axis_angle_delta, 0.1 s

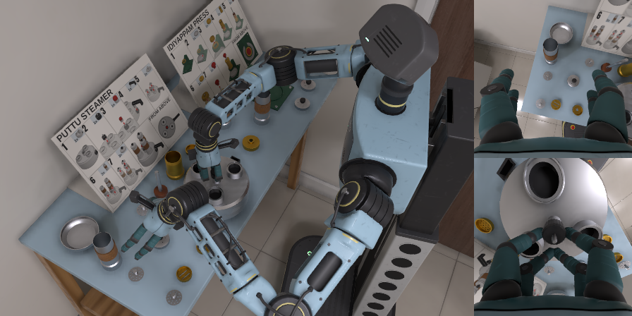R 486 40 884, 0 0 -100, -54 84 0, 24, tips 19 -19 130, 19 22 131, -19 6 130, -19 -3 130. L 555 322 1011, 58 -2 -82, -4 -100 0, 112, tips 19 66 131, 19 -66 131, -19 -66 131, -19 66 131. Base. Camera 186 820 2022, 16 -59 -79, -96 -26 0

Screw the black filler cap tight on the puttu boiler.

right position: 0.1 -1.2 0.0; rotation: 0.00 0.00 -1.00 40.0; gripper: 0.9; thumb: 0.0 2.6 -1.3; index: -0.1 -4.0 -2.3; middle: 0.0 -3.7 -2.9; ring: 0.0 3.7 -3.1
left position: 0.0 0.0 0.0; thumb: 0.0 0.0 0.0; index: 0.0 0.0 0.0; middle: 0.0 0.0 0.0; ring: 0.0 0.0 0.0
base: 0.0 0.0 0.0
